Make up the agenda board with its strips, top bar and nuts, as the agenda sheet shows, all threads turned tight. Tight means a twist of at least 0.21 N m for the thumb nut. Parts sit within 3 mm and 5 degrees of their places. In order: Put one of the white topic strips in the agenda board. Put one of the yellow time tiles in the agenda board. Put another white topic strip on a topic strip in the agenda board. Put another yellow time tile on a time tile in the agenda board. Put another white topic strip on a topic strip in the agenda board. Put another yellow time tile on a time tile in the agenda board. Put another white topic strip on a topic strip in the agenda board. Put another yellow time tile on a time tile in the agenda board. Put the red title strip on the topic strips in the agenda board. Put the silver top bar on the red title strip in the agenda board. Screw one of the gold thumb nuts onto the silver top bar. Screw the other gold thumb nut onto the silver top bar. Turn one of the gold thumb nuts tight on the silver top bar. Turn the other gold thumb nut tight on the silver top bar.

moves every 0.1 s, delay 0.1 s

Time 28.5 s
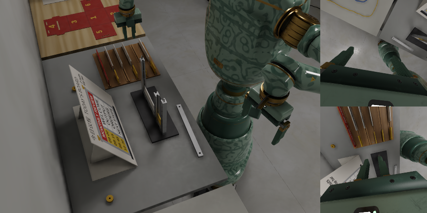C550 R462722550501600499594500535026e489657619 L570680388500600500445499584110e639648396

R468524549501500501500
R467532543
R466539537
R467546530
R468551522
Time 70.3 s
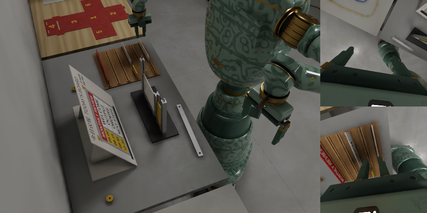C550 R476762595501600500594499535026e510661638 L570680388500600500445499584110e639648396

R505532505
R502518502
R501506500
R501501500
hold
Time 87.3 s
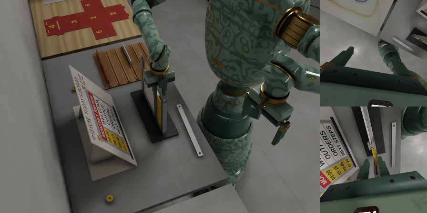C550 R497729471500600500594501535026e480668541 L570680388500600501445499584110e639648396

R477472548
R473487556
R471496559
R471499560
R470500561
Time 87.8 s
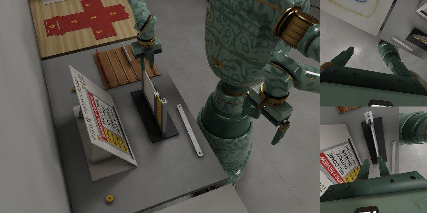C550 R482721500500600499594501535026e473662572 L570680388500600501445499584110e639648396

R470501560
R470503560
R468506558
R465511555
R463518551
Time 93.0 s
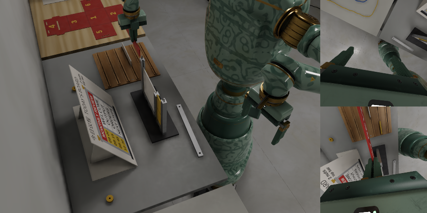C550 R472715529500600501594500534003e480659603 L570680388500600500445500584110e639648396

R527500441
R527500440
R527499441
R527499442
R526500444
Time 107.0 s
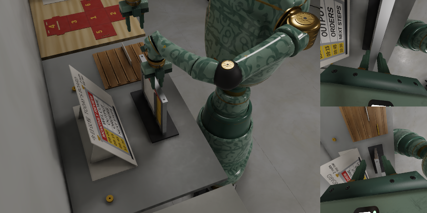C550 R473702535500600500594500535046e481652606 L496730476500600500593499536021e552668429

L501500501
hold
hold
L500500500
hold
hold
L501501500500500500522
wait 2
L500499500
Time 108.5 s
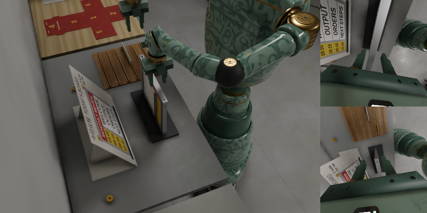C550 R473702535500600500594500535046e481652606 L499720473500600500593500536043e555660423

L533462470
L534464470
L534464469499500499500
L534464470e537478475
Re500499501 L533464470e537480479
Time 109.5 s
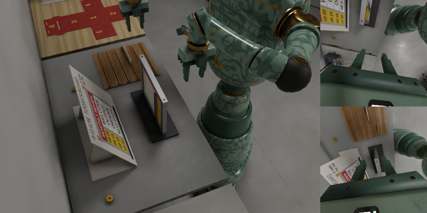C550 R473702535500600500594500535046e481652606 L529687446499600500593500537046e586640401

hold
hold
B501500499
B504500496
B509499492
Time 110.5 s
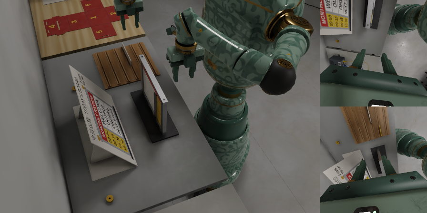C550 R466702538500600500596500529046e478652609 L516687446500600500595500531046e567640397

B526497475
B526497474
B525497475
B525498477
B523498479
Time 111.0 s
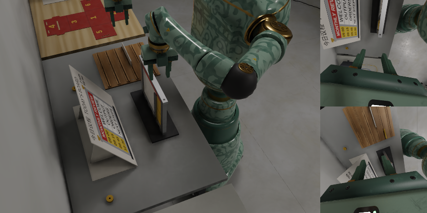C550 R454702544500600500598500520046e473652614 L496687448500600500598500522046e542640394

B519498481
B516498484
B512499488
B507499493
hold
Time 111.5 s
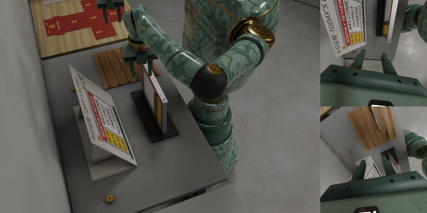C550 R448702548500600500599500514046e471652616 L483687450500600500599500516046e529640393

hold
hold
R501502500 L501502500
R500508500e499511500 L500508500e501503499
R499515500e497521500 L499515500e500507500
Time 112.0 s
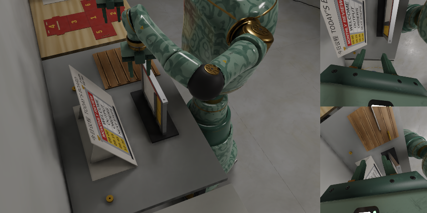C550 R448703549500600500599500513046e471654617 L483688450500600500599500515046e528640393

R499521500e496527500 L499522500e499514499
R500526500e496530500 L500526500e498518498
R500528500e497530500 L500527500e497520498
R501523500500500500500e497525500 L500523500e497518498
R501519500e497522500 L501520500e497517498
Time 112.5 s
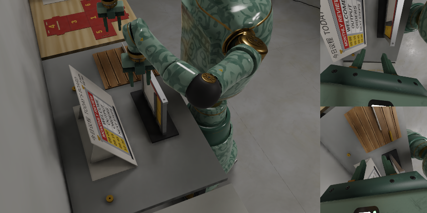C550 R447716549500600500599500513046e469669617 L482701450500600500599500516046e527650392

R501517500e497521500 L501517500e498515498
R501518500e497522501 L501517500e497515498
R500517500e497522501 L501517501e497515498
R500513500e497520501 L501512501e498511499
R501505501e498513500 Le500505500
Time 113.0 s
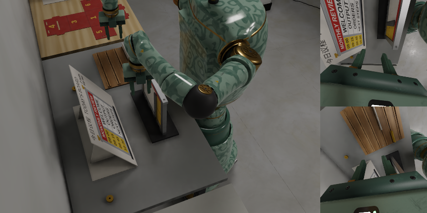C550 R447726549500600500599500513046e467681617 L482711450500600500599500516046e526658391

hold
hold
hold
hold
R489510495500505500497 L494500485500500500497
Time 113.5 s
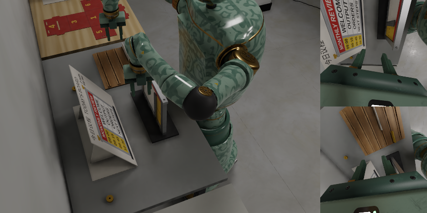C550 R448727549500600500599500513046e467682617 L482712450500600500599500516046e526658391

R476520489500511500500 L487500469500499500500
R465529484500519500500 L480501454500498500500
R457535482500526501500 L476501446500497500500
R455537482500529501500 L475501443500497500500
R454538482499527501500 L475503442499497500500
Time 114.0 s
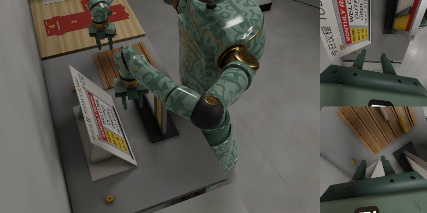C550 R433738543501600500599499486043e461688609 L474712432500600501598500518043e531663386

R454539481499518501500 L475508443499496500500
R454539481500509501500 L475514444499496500500
R453538481500503502500 L476522446499496500500
R454538481 L478531449499496501500
R458537483 L481540457499496501500
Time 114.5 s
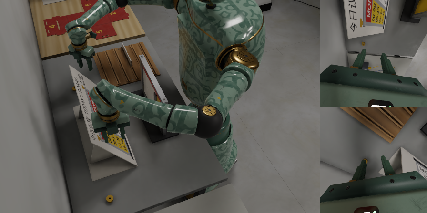C550 R405762532501600500591499459043e452700582 L459720398501600501597498526043e529673385

R464534486 L484547464499496501500
R478529491 L488553473499496501500
R490523496 L492559481499496501500
R497514500 L495561489498497501500
R499507500 L497562494498498501500e492528509
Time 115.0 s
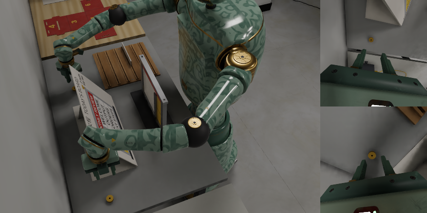C550 R392778527501600500591499459043e451706564 L451749382501600501594499533043e523690389

R499502500 L498558498499498501500e492526510
L499551500e493525510
L500540501
R500499500 L500528502
L500516502
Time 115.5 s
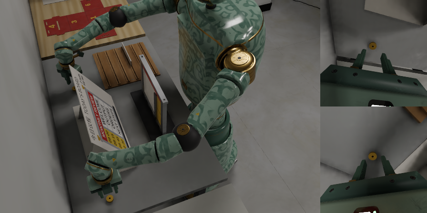C550 R392779527500600500591500459043e451707564 L451776381501600500594499535043e519702394

L500506501
L500502501
hold
hold
L500499500
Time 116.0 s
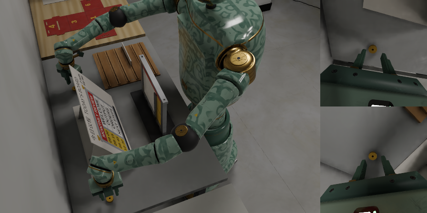C550 R392779527500600500591500459043e451707564 L451779381500600500594500535043e519703395

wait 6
R501499501
hold
hold
hold
R500509501 L500509500
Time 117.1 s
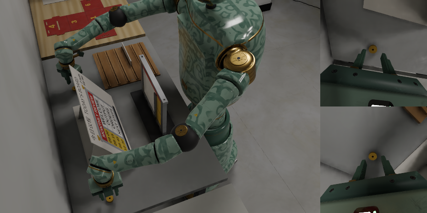C550 R392779527500600500591500459043e451707564 L451779381500600500594500535043e519703395

R500518502 L499518501
R500521502 L498521502
R500518502 L498518501
R501511501 L499510500
L501503500500500500500
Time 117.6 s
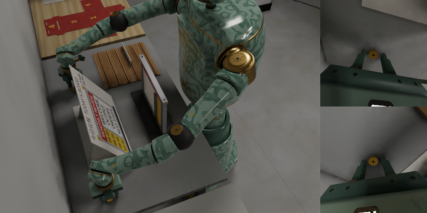C550 R392788528500600500591500459043e453711559 L450788381500600500594500535043e515708401

hold
R500499500
hold
R500499500500500500460 L500499500500500500460
R500499500500500500460 L500499500500500500460
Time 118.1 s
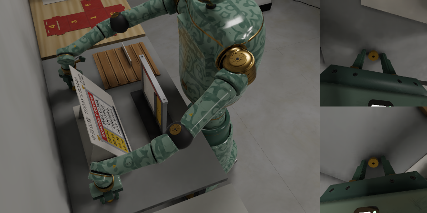C550 R392788528500600500591500459043e453711559 L450789381500600500594500535043e515708401

R500499500500500500461 L500499501500500500461
hold
hold
hold
R501483500 L500483500
R500465500500498500500 L500464500500498501500
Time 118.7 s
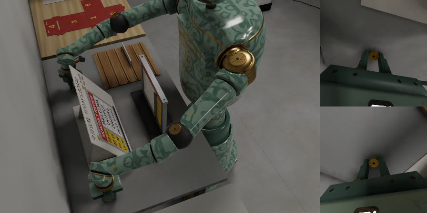C550 R392788527500600500591500459027e453710561 L450788382501600500594499535027e516707399

R501449501500489500500 L501448500500490501500e512470479
R502439501500479500500 L501440501500482500500e509466482
R503435501500469500500 L502435502501475500500e508465484
R506437500501462499500 L504435505501470500500e508465487
R512437499501457499500 L507435509500465500500e510463489
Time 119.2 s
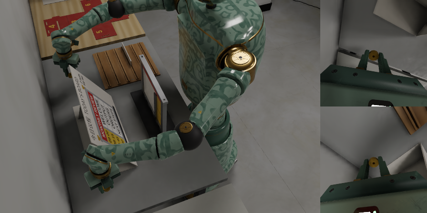C550 R392758528499600500600501495027e449693573 L450758382499600500579501562027e523689389

R519439498500455499500 L511438515500462500500e511462491
R527443497500454499500 L517442523501461500500
R534447496501453499500 L522447531501461500500
R544456495501453499500e506475520 L528456537501461499500
R551464494500454499500 L531464543501461499500
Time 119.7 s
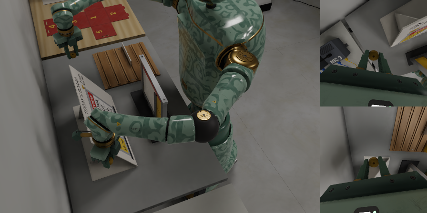C550 R406727525499600500569501572027e450675584 L459726394499600499518501598027e533670384

R556473493500454499500 L534474548501461500500
R559481493501453499500 L537482551502461500500
R562488492501453499500 L539490552502461500500
R564494491501454499500 L539495553501461499500
R564497492500456499500 L538497554502463499500
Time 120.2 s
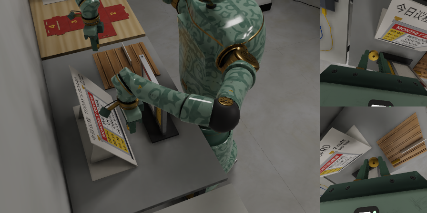C550 R437716521499600500488500599027e454667591 L479716420499600499447500585027e542656384

R563499493500459498500 L538499553502466500500
R564499492500466499500 L539499553501472500500
R561500492500474499500 L536500549501479499500e494472518
R546505494500484499500 L527505537501488499500
R528509496500493499500 L517509523501495500500
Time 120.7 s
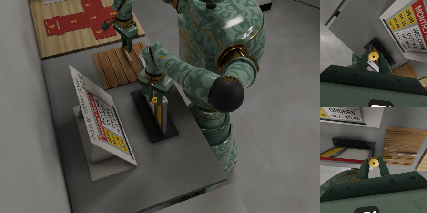C550 R470716517499600500432499573027e452666585 L499716447499600499412500547027e540643391

R514507497 L508506512
R507503499 L504503505
R503501500
L501500501
L500500501
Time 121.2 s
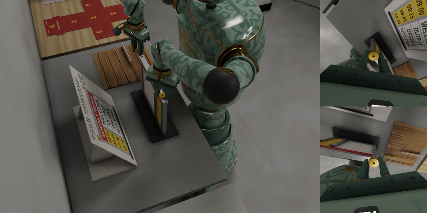C550 R475719516500600500430500571027e452667583 L502719452499600500411500545027e539642392

hold
R501499500
hold
hold
hold
R505503505 L503503506
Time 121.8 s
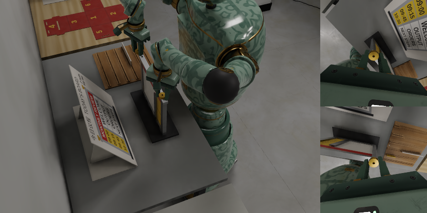C550 R476719516500600500430500571027e452667583 L502719452499600500411500545027e538642393

R509507509 L505507512500500499500
R509508510 L505508513
R507508509 L504508511
R505508505e499510503 L503508505501500500500
R502508501e499508499 L502508502
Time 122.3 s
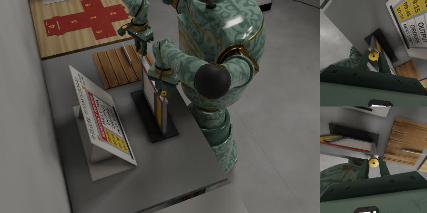C550 R479723520500600500429500571027e452669586 L504723457501600500411501545027e533641396

R500506499e499504500 L500507499
R499504500 L500505499
R500504500 L500503500
R500503500 L500503500
R501502501
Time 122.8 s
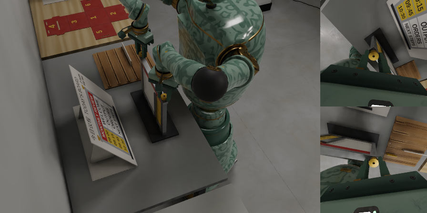C550 R479726519500600500430500571027e451672586 L504726457501600500411501545027e531644395

hold
hold
R500502501501524499500 L500501500500524500500
R499503501500548499500 L500503499499548501500
R499503500500557500500 L500503499499557500500
R500503500500558500500 L501503498499557500500
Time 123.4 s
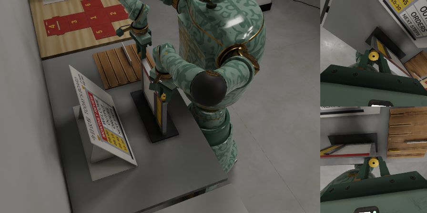C550 R479726520500600500459500591027e451674586 L504727456500600500432500573027e531647394

R502503500500558499500 L502503499500557499500
R502503501500558499500e499519497 L502503500499558499500e494524491
R502503502500557499500 L502503500499558500500
R502502503500558500500 L501503501499558500500
R501502503500558500500 L500502501499557499500
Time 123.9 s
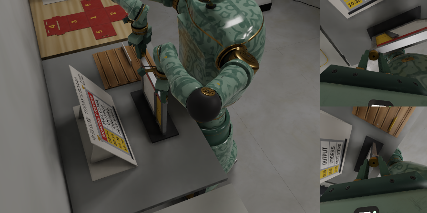C550 R479726520500600500562500579027e450682585 L504727456500600500534500594027e529658389

R500502503500558499500 L499502500499557499500
R501502502501556499500e500519496 L499502500499556500500
R501502501501555499500 L500502499499555500500
R501502500501555499500 L500502499499555500500e498524495
R501502500500555500500 L500502499499555500500
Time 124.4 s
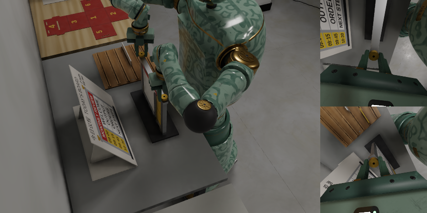C550 R479726520500600500596500473026e450692583 L504727456500600500600500505026e526671387

R501502500500554500500e500507498 L500502499499554500500
R501502500500555499500e500502500 L500502500499555500500
R501502500501555499500e499500501 L500502500500555500500
R500502500501554499500e500500499 L500502500500554500500
R500502500500555500500e500502500 L500502500499554500500
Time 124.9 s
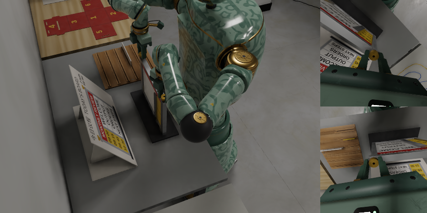C550 R480726520500600500536500407026e450693582 L504727456500600500564500423026e525679387

R500502500500556500500e501502498 L500502500499555500500
R500502500501555499500e500501499 L500502500499555500500
R500502501501554499500e500499501 L500502499499554500500
R500502501501554500500e499499502 L500502499499554500500
R500502501501555499500 L500502499499555500500e499511503
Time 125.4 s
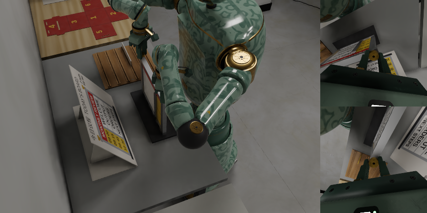C550 R479727519500600500430499428026e450693582 L504727457500600501457501410025e523692389

R500501500500555499500 L500502499499555500500e500503501
R500501500500551499500 L500501499499551500500e500501501
R501498500500532499500 L500499499499532500500
R501496500 L500497499
R501495500500502500500 L500496499
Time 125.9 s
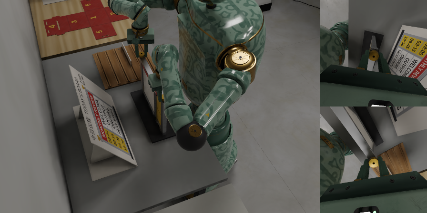C550 R479727519500600500400500499025e451698580 L504727457500600501406501467025e523693389

hold
hold
R501499500 L501499500500500500500
hold
hold
hold
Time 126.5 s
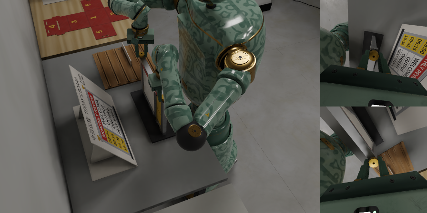C550 R479727519500600500400500500025e451698580 L504727457501600501405501468025e523693389

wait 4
R501499500500500500513 L501500500500500500513
hold
hold
hold
R500500500500495500500 L500499500500495500500
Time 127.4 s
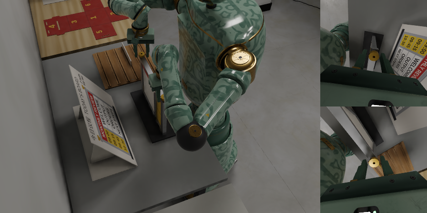C550 R479727519500600500400500500038e451698580 L504727457501600501405501468038e523693389

R500500501500474500500e499488506 L500499500499475500500
R500500501500454500500 L500499500500455500500
R500500501500447500500 L500499500501447501500
R501500501500445500500 L500499500501445501500
R501499501500445500500 L501499500501445500500
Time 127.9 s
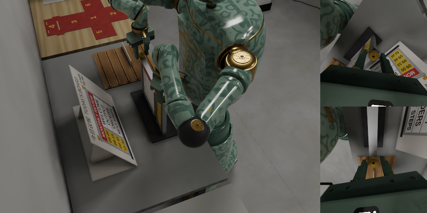C550 R479727520500600500430500429038e450690583 L504727457500600500456500410038e524684387

R500499501500445500500 L501499500501445500500e503482499
R500499501500445500500 L500499500500445500500
R500499500499445500500 L500499500501445500500
R501499500499445500500 L500499500501446500500
R501499500500445501500 L501499500501445500500
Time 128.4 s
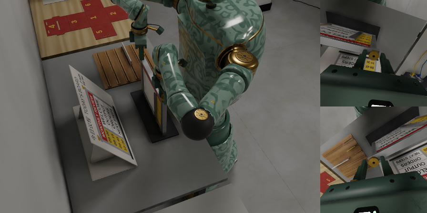C550 R479727520500600500517500401038e450683585 L504727456500600500548501412038e526675387

R500500500500445501500 L501499500500445500500
R500500500500445500500 L501500500500445500500
R501499501500445500500 L501500501501445500500
R501499501500445500500 L501499501501445500500
R500499500500446500500 L501499500501446500500
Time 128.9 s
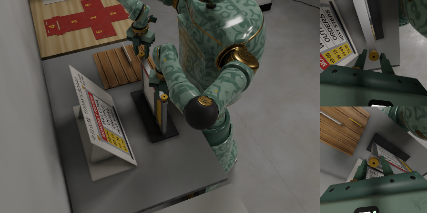C550 R479727520500600500597500477038e451674586 L504727456500600500600500510038e528662389

R500499500500446500500 L500499500501446500500e503485504
R500500500499445500500 L500499500500445500500
R501500500500445500500 L501499501500445500500
R501499501500445500500 L501499501501446500500
R500499500500444500500 L501500500501445500500
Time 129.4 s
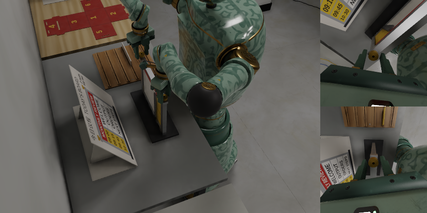C550 R479727520500600500568500573038e452668586 L504727457500600500542500591038e530652392

R500500500500445500500 L500500500501445500500
R500500500500445500500 L500499501501445500500
R500499501500445500500 L501499501500445500500
R501499501500445500500 L501499500500445500500
R501499500500445500500 L501499500501446500500
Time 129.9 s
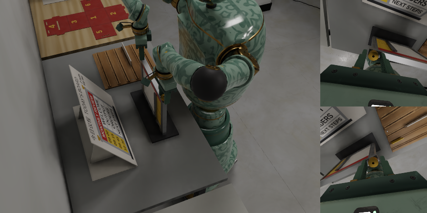C550 R479727520500600500469500595038e453664587 L504727456500600500440501580038e532641397

R501500500500451500462 L501499500501451500462
R500500500500470500500 L501500500500470500500
hold
hold
R500500501500506500500 L501500500500506500500
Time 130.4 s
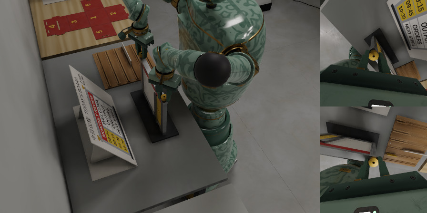C550 R479727520500600500429500571025e454662586 L504727456500600500410500544025e533635401

R500500501500526500500 L501500500500526500500
R500500501501546500500 L501500500499546500500
R500500501501555500500 L501500500499555500500
R500500501500556500500 L500500500499555500500
R500500501500557500500 L500500500500555500500e495524489
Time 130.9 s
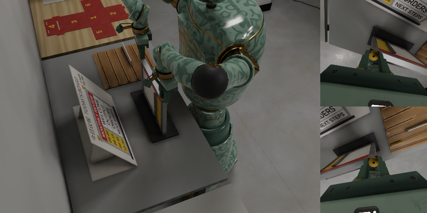C550 R479727520500600500489500599025e453664586 L504727456500600500460500592025e532642396

R500500501500557500500 L500500501499555500500
R500500501500557500500 L500500501499555500500
R500500501500556500500 L500500501499555500500
R500500501500556499500 L500500501499555500500
R500500501500555499500 L500500501499554500500
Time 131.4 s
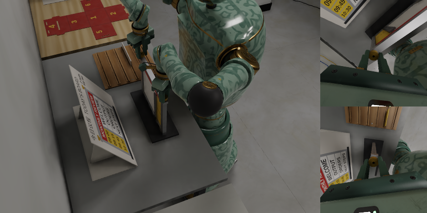C550 R479727519500600500587500548025e452671586 L504727456500600500568500574025e529655390

R500500502500556500500 L500500501499555500500
R500500502500556500500 L500500501499555500500
R500500502500555499500 L500500501499555500500e495523494
R500500502500555499500 L500500501499555500500
R501500502501556500500 L500500501500555500500
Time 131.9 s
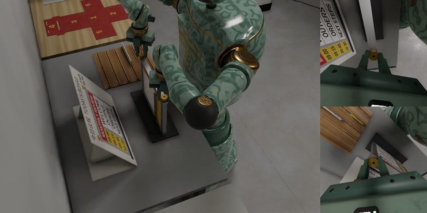C550 R479727519500600499585500447025e451677586 L504727456500600500597500477025e527666388

R501500502501555500500 L500500501500555500500
R501500501500555499500 L501500500499555500500
R501499501500555499500 L501500500499554500500
R501499501500555499500 L501500500499555500500
R501499501500555499500 L501500500499555500500
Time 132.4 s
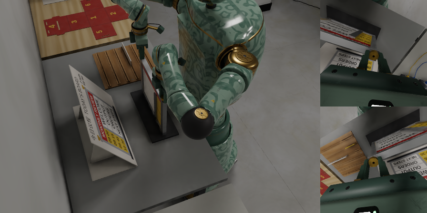C550 R479727520500600500506500400025e450682585 L504727457500600500538500407025e526674387

R501499501500555499500 L501500500499555500500
R501499501500555499500 L501500500499555500500e497523500
R501499501500556499500 L501500500499556500500
R501499501501555500500 L501500499499555500500
R501499500501555500500 L501501499499555500500
